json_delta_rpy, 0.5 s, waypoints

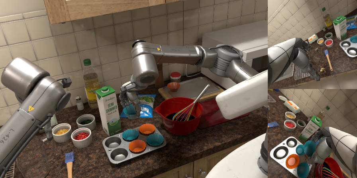R 611 27 194, 0 -1 -100, 100 2 0, 68, tips 12 8 134, 26 92 135, 7 94 135, -11 44 67. L 543 342 311, 0 0 -100, -100 0 0, 104, tips 9 10 133, 25 -112 135, 7 -113 135, -11 -113 131. Base. Camera -110 371 735, 78 -39 -49, -50 -86 -10

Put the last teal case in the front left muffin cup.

{"right": {"position": {"x": -26.0, "y": 86.5, "z": -77.9}, "rotation": {"roll": 0.7, "pitch": 0.1, "yaw": 4.3}, "grip": 0.51, "thumb": {"thumb_x": 0.6, "thumb_y": 2.8, "thumb_z": 0.1}, "index": {"index_x": -0.1, "index_y": -0.5, "index_z": 0.0}, "middle": {"middle_x": 0.0, "middle_y": -1.5, "middle_z": -0.9}, "ring": {"ring_x": 0.0, "ring_y": 0.0, "ring_z": -0.1}}, "left": {"position": {"x": 0.1, "y": -0.1, "z": 0.0}}, "base": {"forward": 0.0, "left": 0.1, "turn_left": 0.0}}
